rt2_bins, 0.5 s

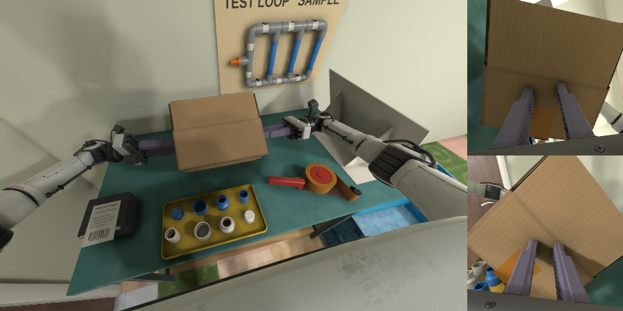R 539 -213 950, 2 100 -2, 95 -2 -32, 24. L 541 80 952, -11 -99 -2, -21 0 98, 35. Base. Head -14 50. Camera 145 -19 1338, 62 -16 -77, -24 -97 0

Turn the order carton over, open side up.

0 123 127 125 114 56 133 208 123 127 125 135 56 114 185 128 128 128 128 128
